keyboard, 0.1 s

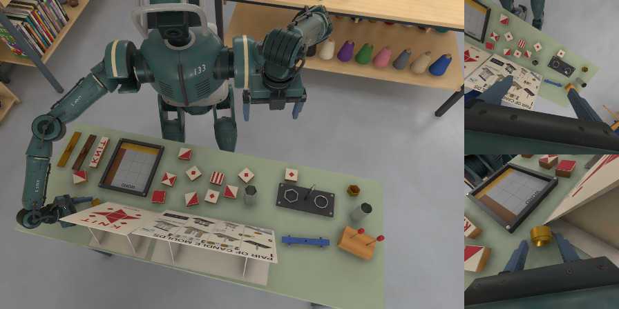R -550 1082 350, 60 69 41, 58 -1 -82, 56. L 90 596 426, 0 100 0, 100 0 4, 110. Base. Camera 1890, -1 88 47, 100 1 0

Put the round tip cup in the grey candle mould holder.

-
